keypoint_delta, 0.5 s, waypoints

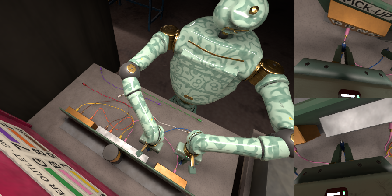R 42 771 147, -4 100 -8, -86 1 51, 12. L 204 740 81, -11 97 -22, -90 0 45, 11. Base. Camera 842, 3 85 52, 100 -4 0

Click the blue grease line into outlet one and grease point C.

R498512497490501506510500494 L479500504505499497484499504 B500500500
